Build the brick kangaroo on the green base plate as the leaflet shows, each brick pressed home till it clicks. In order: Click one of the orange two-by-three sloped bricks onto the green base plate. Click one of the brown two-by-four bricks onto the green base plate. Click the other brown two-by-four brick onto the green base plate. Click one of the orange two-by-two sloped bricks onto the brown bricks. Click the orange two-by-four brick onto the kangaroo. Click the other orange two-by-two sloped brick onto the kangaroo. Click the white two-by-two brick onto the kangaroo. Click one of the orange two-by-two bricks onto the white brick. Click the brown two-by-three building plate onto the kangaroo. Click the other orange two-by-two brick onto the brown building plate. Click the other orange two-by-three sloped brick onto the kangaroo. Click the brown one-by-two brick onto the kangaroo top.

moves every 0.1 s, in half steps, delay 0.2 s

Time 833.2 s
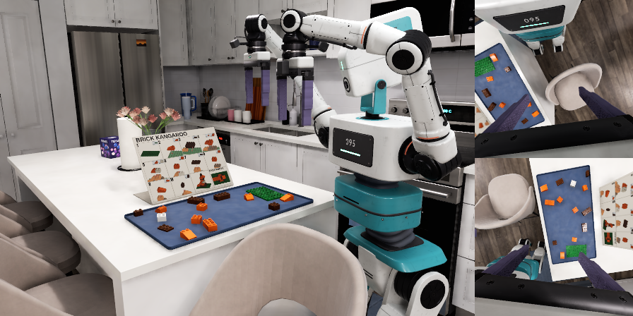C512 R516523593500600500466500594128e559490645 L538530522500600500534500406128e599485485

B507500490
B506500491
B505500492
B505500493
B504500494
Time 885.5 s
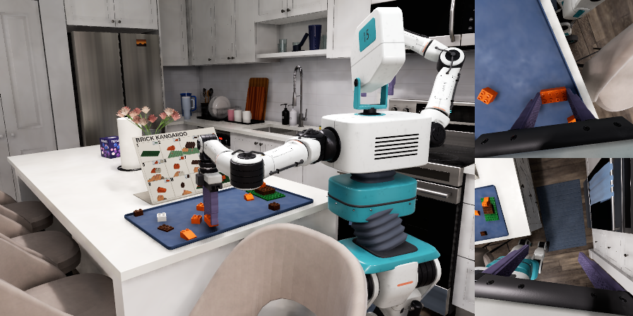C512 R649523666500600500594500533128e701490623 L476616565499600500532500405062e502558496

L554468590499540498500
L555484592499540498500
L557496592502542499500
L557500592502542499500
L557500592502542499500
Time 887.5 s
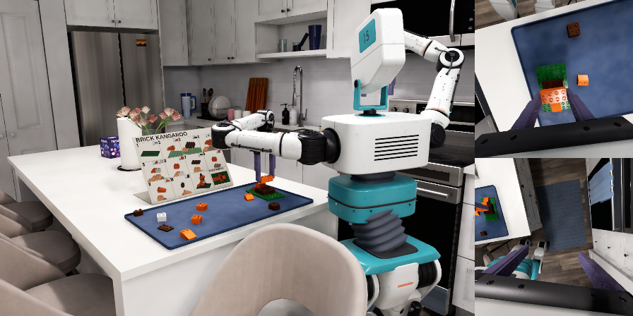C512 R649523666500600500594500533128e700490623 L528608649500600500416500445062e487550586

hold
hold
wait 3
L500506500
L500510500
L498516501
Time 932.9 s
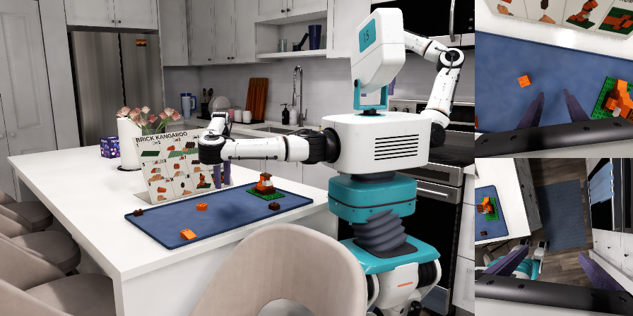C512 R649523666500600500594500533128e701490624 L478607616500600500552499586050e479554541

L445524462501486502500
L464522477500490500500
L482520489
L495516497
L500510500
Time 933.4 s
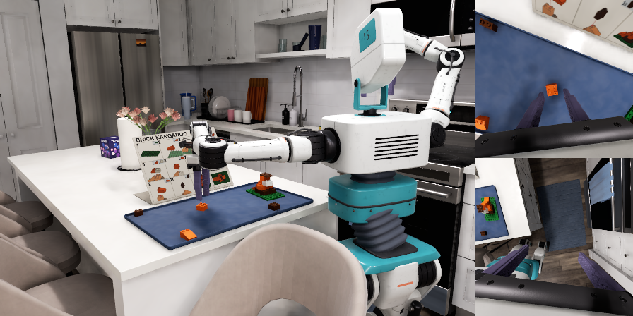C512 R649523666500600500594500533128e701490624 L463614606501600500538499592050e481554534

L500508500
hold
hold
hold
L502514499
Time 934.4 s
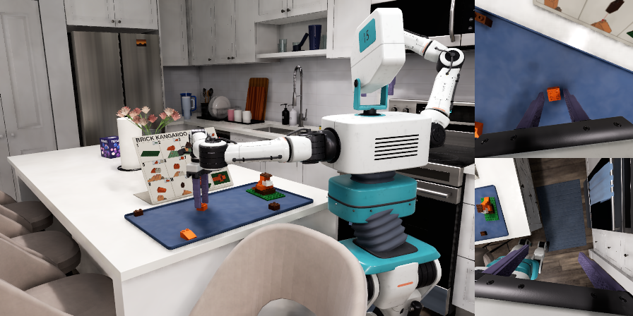C512 R649523666500600500594500533128e701490624 L463621606500600500538500592050e481555533

hold
L500500500500500500460
L500500500500500500490
L500500500500500500490
L500500500500500500490
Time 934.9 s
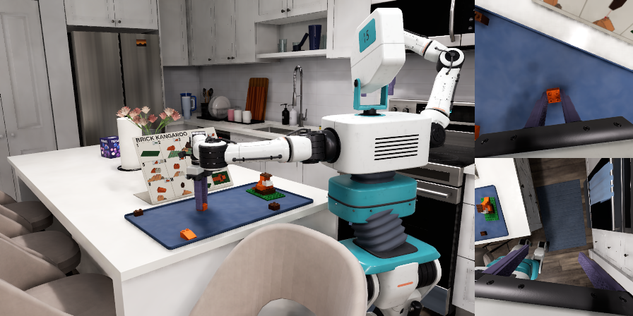C512 R649523666500600500594500533128e701490624 L463623606500600500538500592030e481555533

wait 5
L503490503
L511476507500502500500
L529460519500508500500
L547448532500514500500
L566438545500518500500
Re500502500 L579432554499520498500e492488557
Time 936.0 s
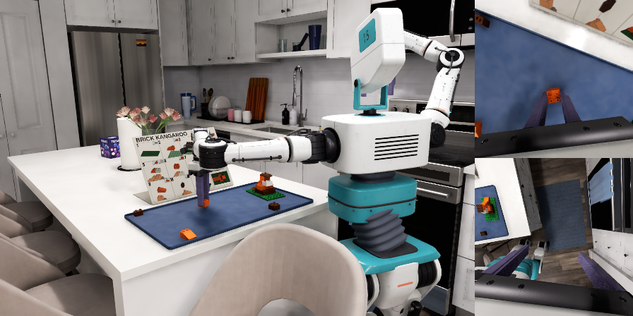C512 R649523666500600500594500533128e701490624 L467616609500600500542500591030e480554536

L586434558498522499500
L589440559500524500500
L589456559500524500500
L586470558499524498500
L587484560499524498500
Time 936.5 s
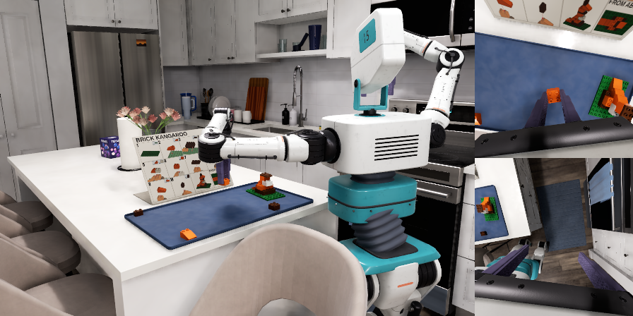C512 R649523666500600500594500533128e700490624 L489599624499600500560500580030e479551554

L589494559499524498500e513484578
L589500559502524499500e517488576
L586500558502522499500e524490580
L579502554501520498500
L569502548499518498500
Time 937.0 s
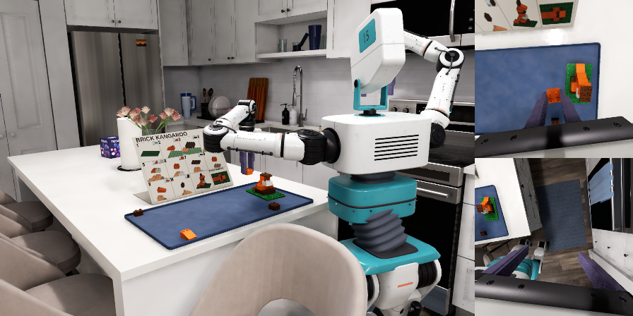C512 R649523666500600500594500533128e701490624 L513596640499600500576501565030e483548577

L550502535502514499500
L531504520502510499500
L516502510
L506502505
L500502500
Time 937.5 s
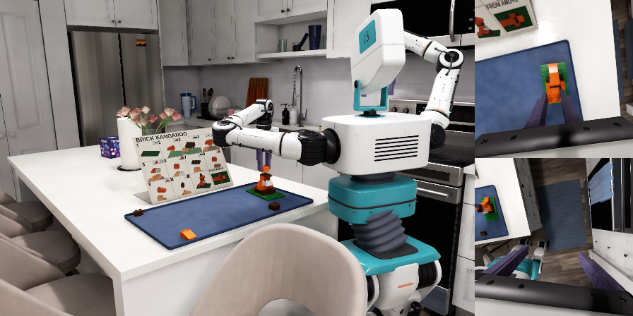C512 R649523666500600500594500533128e700491624 L527597649500600500584500554030e488547588

L498502499
hold
hold
hold
L500500500
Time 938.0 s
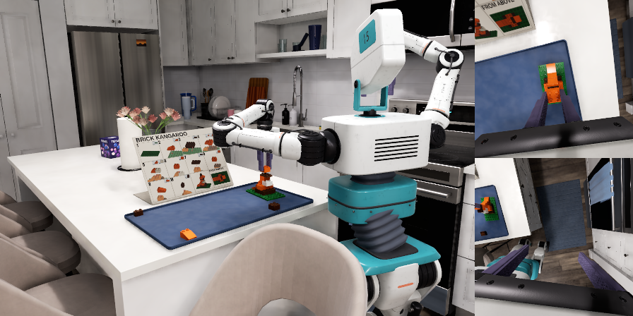C512 R649523666500600500594500533128e700491624 L527597649500600500584500554030e488548588

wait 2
L500504500
L501506502
L500508500
L500506500
L500506500
L500508500
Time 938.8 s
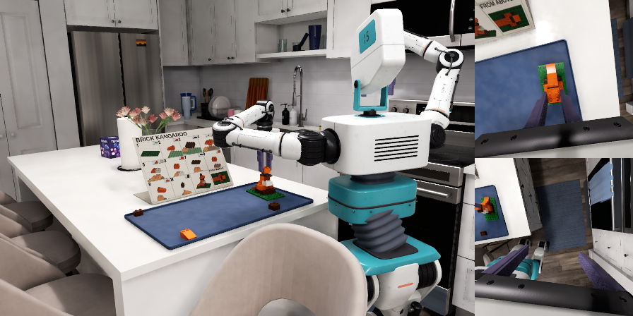C512 R649523666500600500594500533128e700491624 L528599649500600500584500554030e488548588

L500512500
L500516500500502500500
L500522500
L500526500
L500524500
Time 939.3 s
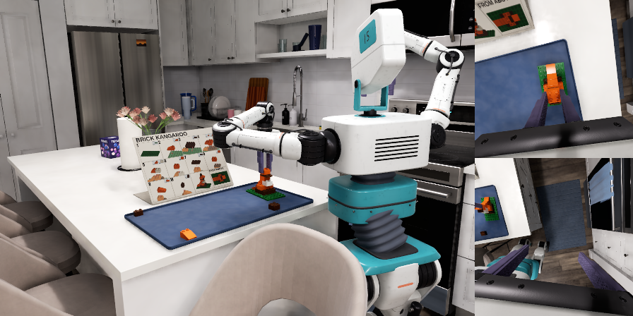C512 R649523665500600500594500533128e700491624 L528600650500600501585500553030e488549588

hold
hold
L500512500500500500500
L500502500500500500513
L500500500
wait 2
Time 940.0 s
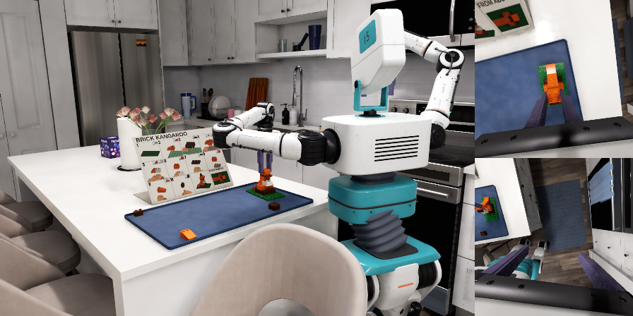C512 R649523666500600500594500533128e700491624 L528600650500600500585500553030e488549588

hold
hold
L500498500
L500490500
L500480500
L500472500
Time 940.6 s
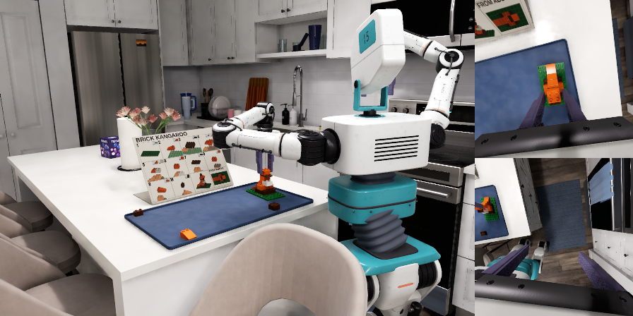C512 R649523666500600500594500533128e700491624 L528600649500600500585500553043e488549588

L499470496500500500506
L492478486
L478490469500498500500
L463498446500496500500
L451500427500496500500
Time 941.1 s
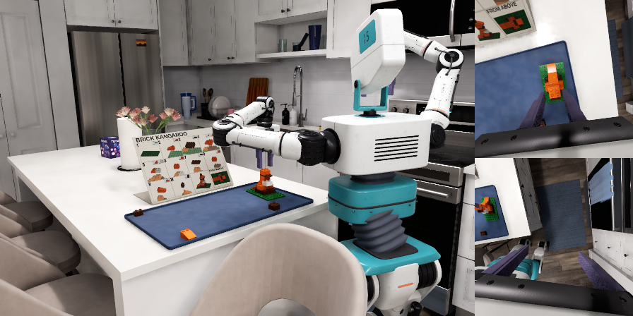C512 R649523666500600500594500533128e700491624 L526594647500600501584500554044e487547585

L443500413498496501500
L439500408498496501500
L437500406498494501500
L437502406
L439504408498496499500
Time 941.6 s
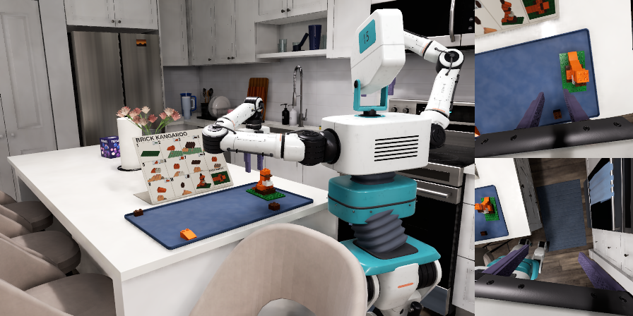C512 R649523666500600500594500533128e700491624 L512593626499600501582500557049e479550559

L439504408498494501500
L437508406498494501500
L437514406500496500500
L437518408500496500500
L439522408498494501500
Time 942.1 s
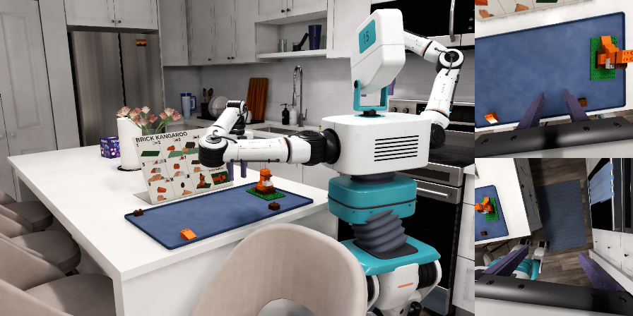C512 R649523666500600500594500533128e700491624 L494595600500600501579500561049e483553527

Re500498500 L439526408498494501500e546512411
L439528408498496501500e550502416
L437530408498496501500e558482422
L437530406498494501500e555480433
L437530406
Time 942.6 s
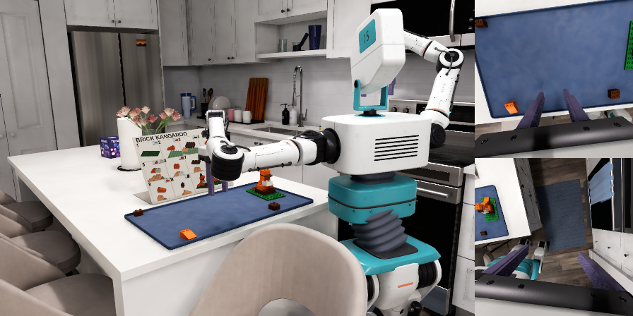C512 R649523666500600500594500533128e701490624 L477602575500600500577499564049e496553503

L437530408501496502500
L440528411501494502500
L447528420498494501500
L459526439e518506484
L473524460
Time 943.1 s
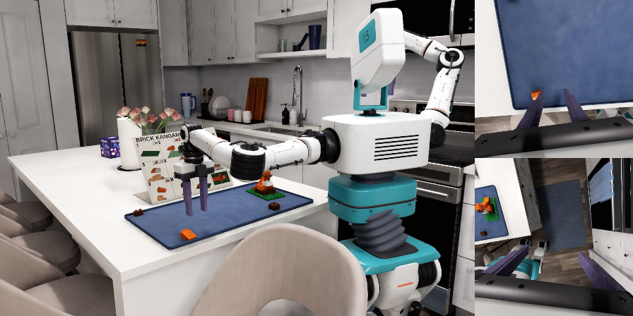C512 R649523666500600500594500533128e700490624 L461610550500600501573499568049e507552491

L485520479
L496516493
L500510500
L501508502
hold
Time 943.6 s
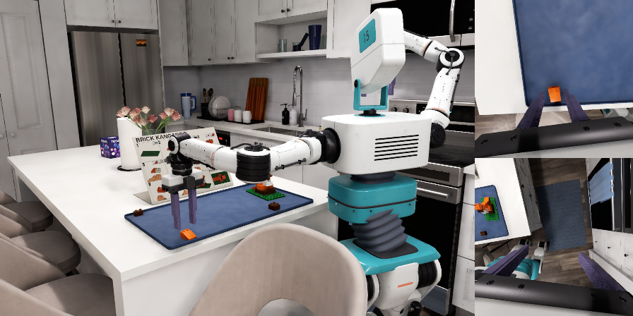C512 R649523666500600500594500533128e700490624 L455616543500600500573500569049e509553490

hold
hold
L500514500
L502528501
L502528501
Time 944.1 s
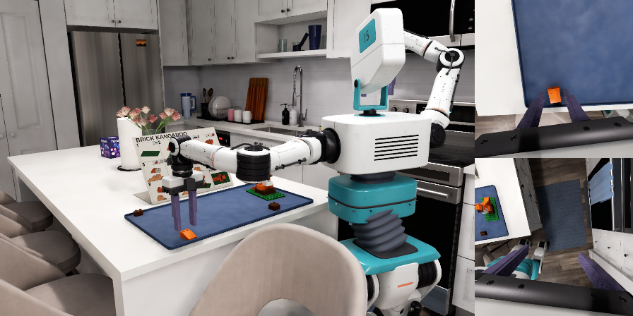C512 R649523666500600500594500533128e700490624 L455617543500600500573500569049e509553490

L500522500500498500460
L500514500500500500460
L500506500501500502460
L500502500500500500463
hold
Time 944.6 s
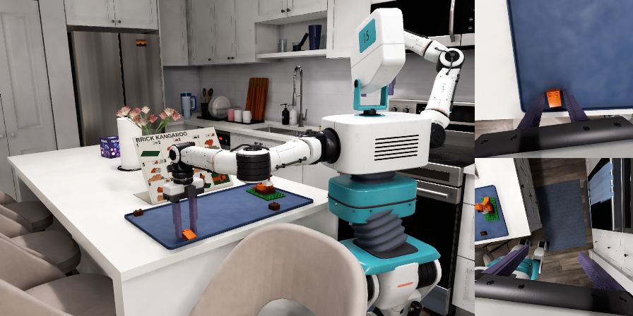C512 R649523666500600500594500533128e700490624 L456623543500600500573500569031e509553490

hold
hold
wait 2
L503492503
L507480508e500504500
L516464525501502502500e497502503
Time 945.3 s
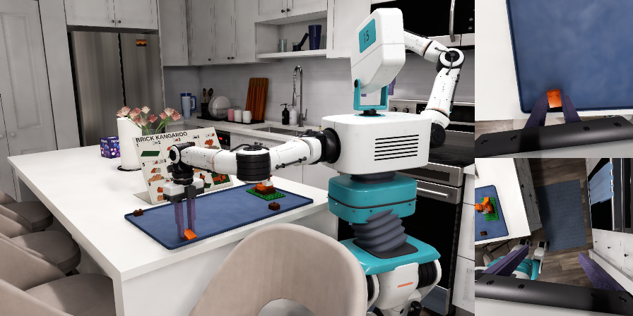C512 R649523666500600500594500533128e700490624 L456622543500600500572500569030e509553490

L529452541500502500500e488500510
L541442561499504498500
L551434574
L557432579500504500500e467478531
L558432581502504499500e465462537
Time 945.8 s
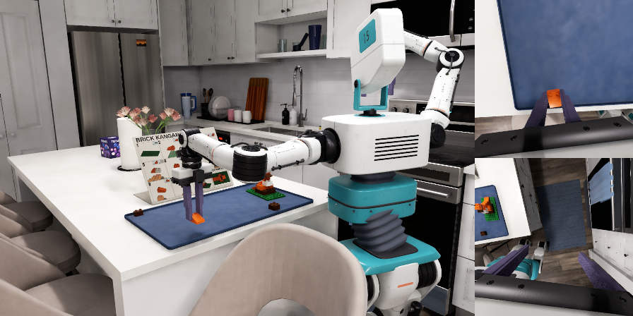C512 R649523666500600500594500533128e700491624 L465608556500600500574500567030e505552494

L558440583501504498500e456478549
L558450583501506498500e446504564
L558462583
L556474583500504500500
L558488583499504498500
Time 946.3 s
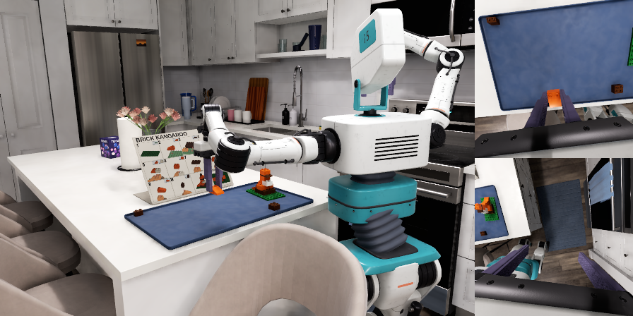C512 R649523666500600500594500533128e700490624 L481593578500600500577500564030e492549508

L559496585501504498500
L558500583502506499500
L558502583
L556502583500504500500
L556500583500504500500
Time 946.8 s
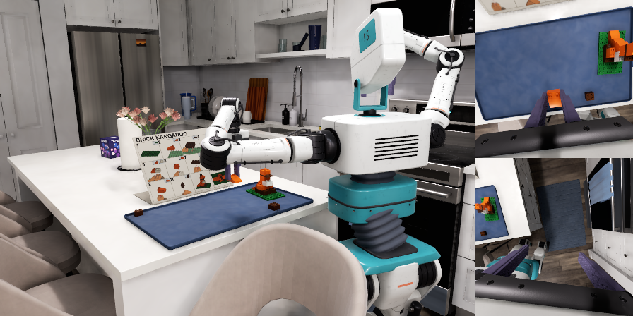C512 R649523666500600500594500533128e700490624 L497591601500600500579500561030e481553534

L558500583502504499500e492504607
Re502498501 L558500583502504499500e501484596
Re501502502 L558500583502506499500e508470589
L558500581502506499500e515460585
L558500581502504499500e520458582
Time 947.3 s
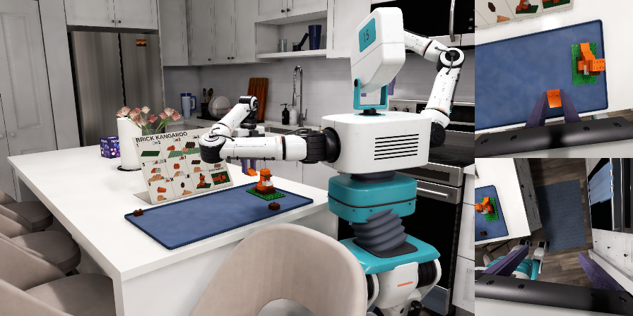C512 R649523666500600500594500533128e701490624 L513592623500600499582501557030e479552563

L555498580502504499500e527466584
L551500572502504499500e527470571
L544502562502504499500e525478557
L530502543e521486542
L516504525
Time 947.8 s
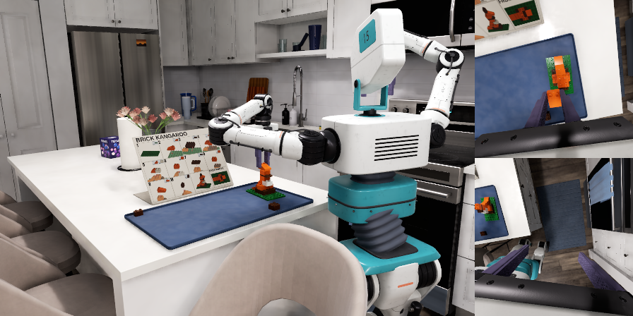C512 R649523666500600500594500533128e700491624 L527592644500600499584501554030e487543584

L507504510
hold
L500502500
hold
hold
hold
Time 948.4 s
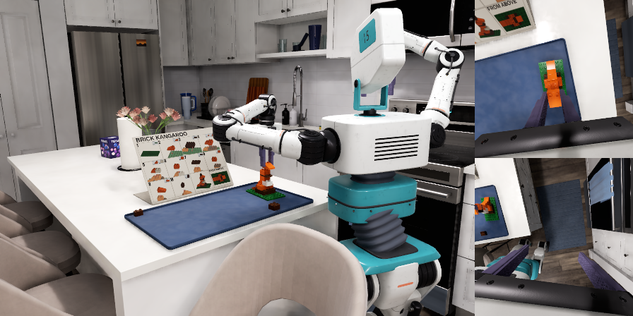C512 R649523666500600500594500533128e701491624 L529592647500600500584500554030e488543587

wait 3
L500504500
L500506500
L500508500
L500506500
L500506500
L500508500
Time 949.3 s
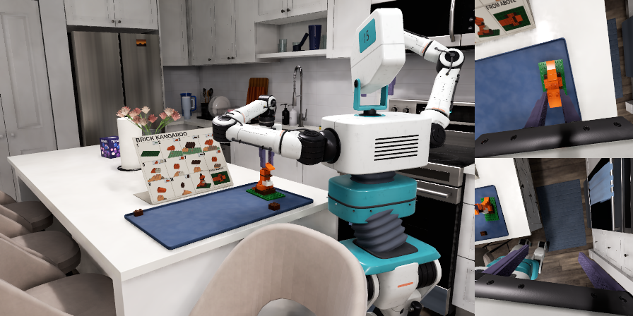C512 R649523666500600500594500533128e701491624 L529594647500600500584500554030e488543587

L500510500
L500510500
L500514500
L500514500
L500512500
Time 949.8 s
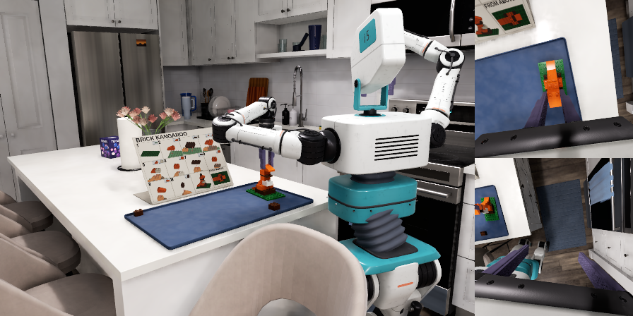C512 R649523665500600500594500533128e701491624 L529595647500600500584500554030e488544586

hold
hold
L500506500
L500502500500500500513
L500500500
hold
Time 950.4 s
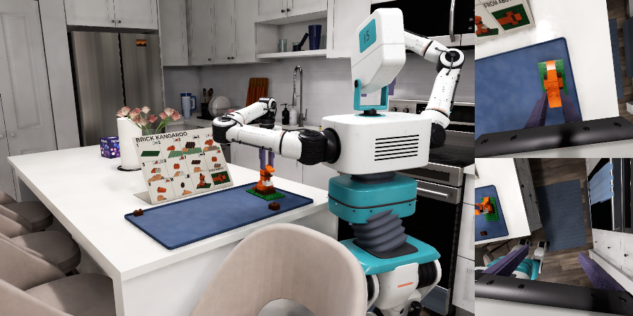C512 R649523666500600500594500533128e701491624 L529595647499600500584500554030e488544587

hold
hold
hold
L500498500
L500490500
L500480500
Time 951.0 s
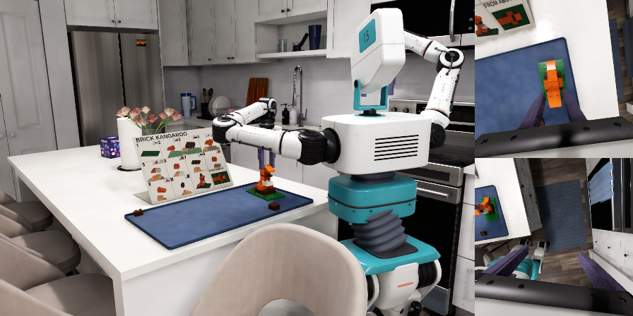C512 R649523666500600500594500533128e701491624 L529595647499600500584500554043e488544587

L500472500
L498470499500500500506
L486480494
L469490488502500501500
L445496477503498503500
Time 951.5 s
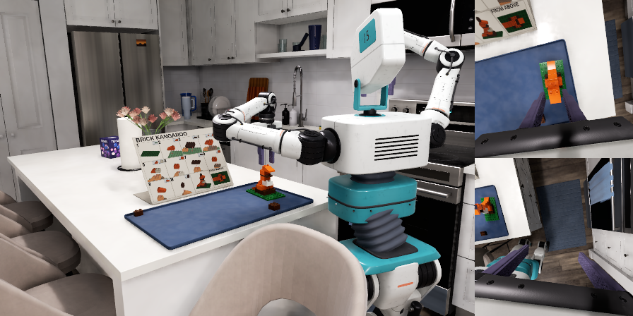C512 R649523666500600500594500533128e701491624 L528589646499600501584500554043e488542586

L423498467503498503500
L407500461505498503500
L400502459505498503500
L399502457505500503500
L399502457506500505500
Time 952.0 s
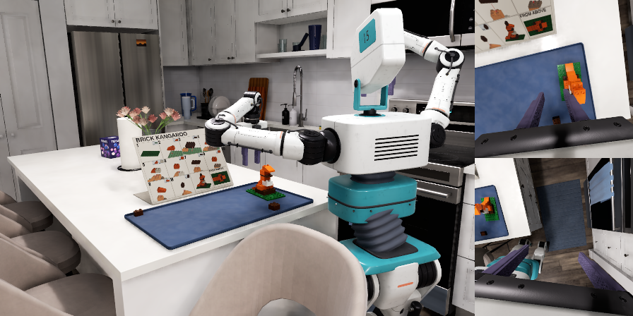C512 R649523666500600500594500533128e701491624 L507589638497600505583500555049e481545569

L399504457504498505500
L398508458504498505500
L398514458504498505500
L399518457506498505500
L400520459506498505500
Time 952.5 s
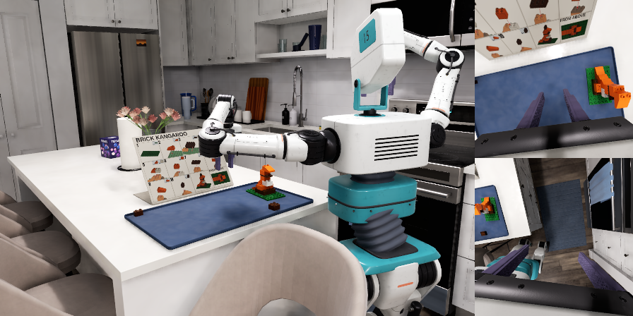C512 R649523666500600500594500533128e701491624 L479590626494599509583500556049e479549550

L399522457506498505500
L400526459506498505500
L398528458506498505500
L398530458506498505500
L399530457504498505500
